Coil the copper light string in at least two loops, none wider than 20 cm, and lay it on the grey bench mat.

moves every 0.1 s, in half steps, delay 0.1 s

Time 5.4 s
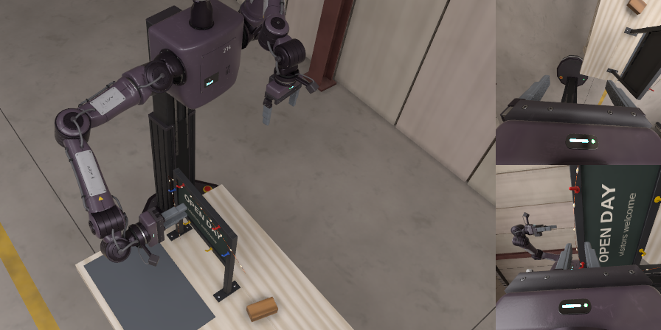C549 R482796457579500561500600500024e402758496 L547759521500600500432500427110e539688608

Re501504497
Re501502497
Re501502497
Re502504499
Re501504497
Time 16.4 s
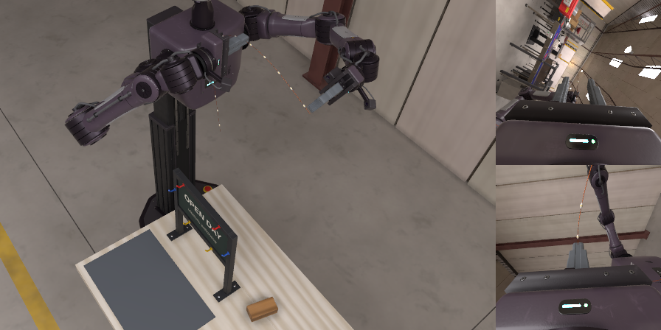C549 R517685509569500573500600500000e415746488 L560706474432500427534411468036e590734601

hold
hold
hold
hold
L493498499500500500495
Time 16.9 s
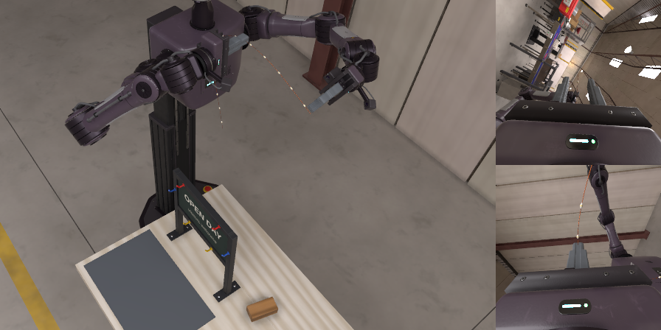C549 R517685509569500573500600500000e415746488 L560706474432500427534411468036e590734601

L485498491501500502500
L477498482
L474500476
L476500480501500502500
L484498488
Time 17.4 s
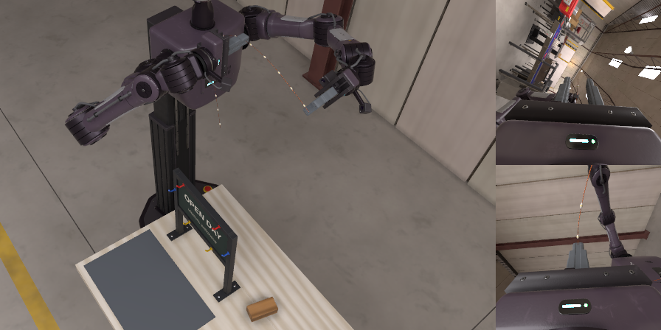C549 R517685509569501573500600500000e415746488 L556706470431500427534412468031e587734596

hold
hold
L501498506500500500469
hold
hold
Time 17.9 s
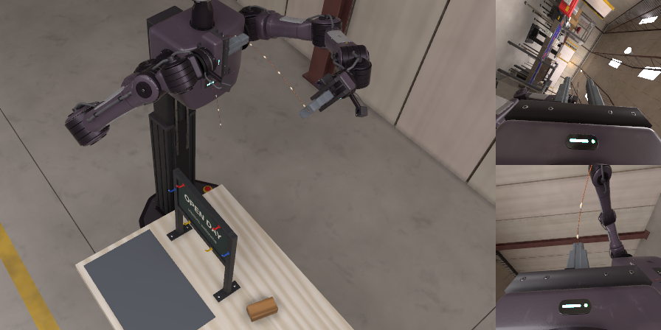C549 R517685509569501573499600500000e415746488 L554706468432500427535412467031e586733594

hold
hold
hold
hold
hold
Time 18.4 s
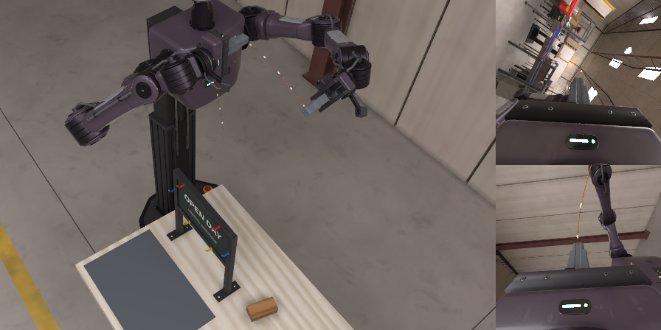C549 R517685509569500573500600500000e415746488 L554706467431500427535412467000e585733594

hold
hold
hold
hold
hold
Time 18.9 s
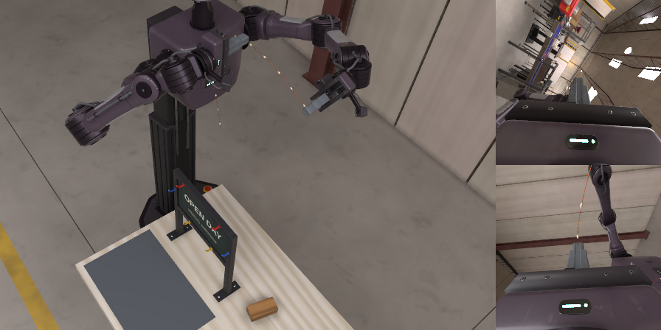C549 R517685509569501573500600500000e415746488 L554706468431500427535412467000e585733594

hold
hold
R500498504499498498500 L499502507508498508500
L497506508518498516500
L496510511528500529500
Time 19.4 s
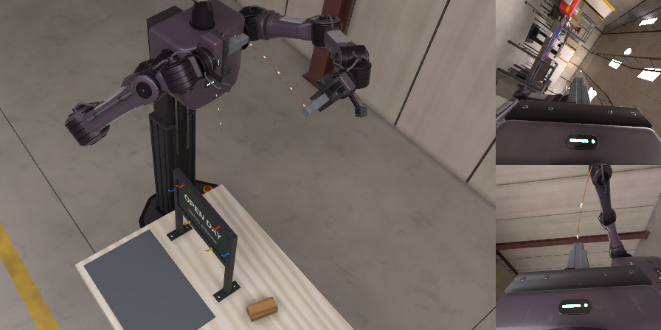C549 R517685509568500573500600500000e415746488 L554706468432500427537414465000e586734595

R502498504e498494501 L494512511538500542500
R504498500499500498500e503490501 L492516512550500554500
R506496499e504494498 L489516514556500563500
R507494497498500496500e510490498 L489514514560500565500
R509492496497500497500 L488510516562500565500
